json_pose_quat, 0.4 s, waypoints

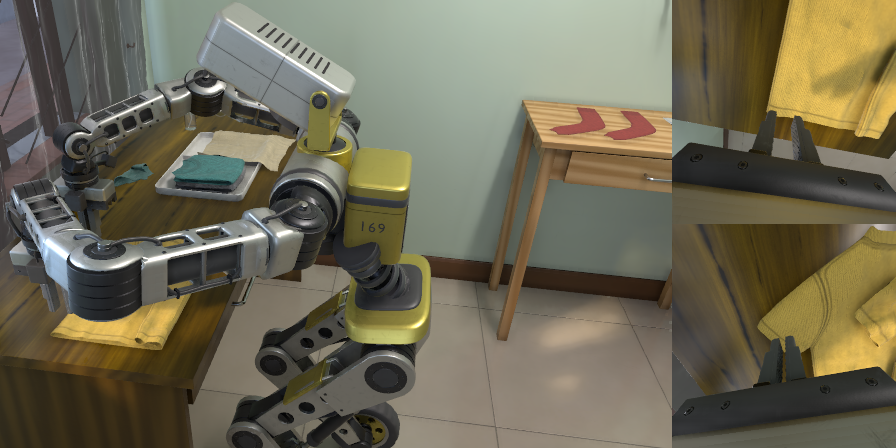R 523 28 814, 0 0 -100, -100 -3 0, 6. L 455 258 815, -1 0 -100, -100 -3 1, 22. Base. Camera -111 984 1484, 10 -85 -51, -99 -15 5
{"right": {"position": [0.523, 0.028, 0.814], "rotation": [0.001, 0.716, -0.698, -0.002], "gripper": 0.006}, "left": {"position": [0.455, 0.258, 0.815], "rotation": [0.002, 0.718, -0.696, -0.003], "gripper": 0.022}, "base": [0.000, 0.000, 0.000]}

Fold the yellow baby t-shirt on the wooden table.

{"right": {"position": [0.525, 0.028, 0.810], "gripper": 0.008}, "left": {"position": [0.456, 0.258, 0.811], "rotation": [0.001, 0.717, -0.697, -0.003]}, "base": [-0.001, 0.000, 0.000]}
